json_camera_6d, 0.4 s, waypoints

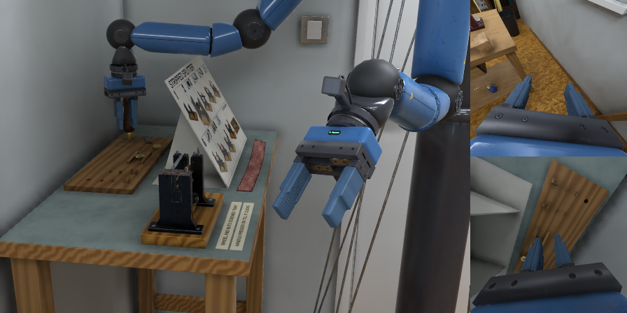R -278 -86 1423, -1 95 32, -89 13 -43, 25. L 90 66 691, -49 75 -44, -72 -6 69, 66. Base. Camera 514, 1 -95 -32
{"right": {"position": [-0.278, -0.086, 1.423], "rotation": [0.448, 0.292, -0.845, -0.894, 0.133, -0.428], "gripper": 0.025}, "left": {"position": [0.090, 0.066, 0.691], "rotation": [-0.498, -0.656, -0.567, -0.718, -0.055, 0.694], "gripper": 0.066}, "base": [0.000, 0.000, 0.000]}

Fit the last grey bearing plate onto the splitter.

{"right": {"position": [-0.279, -0.086, 1.426], "rotation": [0.448, 0.289, -0.846, -0.894, 0.133, -0.428], "gripper": 0.025}, "left": {"position": [0.089, 0.064, 0.694], "rotation": [-0.503, -0.648, -0.572, -0.714, -0.062, 0.698], "gripper": 0.066}, "base": [0.001, -0.003, 0.001]}
